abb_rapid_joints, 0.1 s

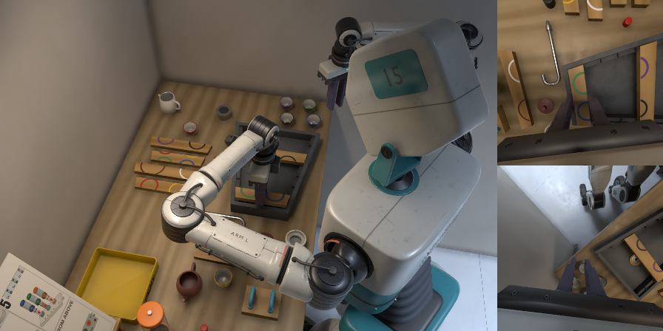R joints 125 64 -113 110 -74 93 -117, 410 -320 138, 0 0 -100, 33 94 0, 21. L joints 98 22 -93 108 -84 88 -63, 386 45 63, 0 0 -100, 52 -85 0, 35. Torso joints 291. Base. Camera -119 640 1159, 43 -46 -78, -74 -67 -1
T_ROB_R: MoveAbsJ [124.6,64.2,-113.0,110.5,-73.8,93.0,-117.2], vmax, fine, tool0;
T_ROB_R: g_MoveTo 21.4;
T_ROB_L: MoveAbsJ [97.6,22.4,-93.5,108.1,-83.5,87.5,-63.2], vmax, fine, tool0;
T_ROB_L: g_MoveTo 34.9;
Set_torso [291.5];
Set_base [0.0,0.0,0.0];

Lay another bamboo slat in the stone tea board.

T_ROB_L: MoveAbsJ [96.9,22.4,-94.0,108.2,-84.4,87.0,-63.1], vmax, fine, tool0;
T_ROB_L: g_MoveTo 25.0;
Set_base [0.0,-0.1,0.0];
